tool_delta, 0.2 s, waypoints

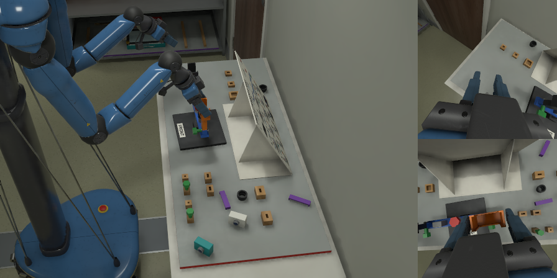R -12 1110 1314, 47 88 10, 21 0 -98, 74. L -149 1123 1739, 58 72 37, 54 0 -84, 31. Base. Camera 1348, 0 70 72, 100 0 0

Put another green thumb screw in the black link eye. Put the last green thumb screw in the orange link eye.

R498501477500499500500 L500500500500500500507 B500500500
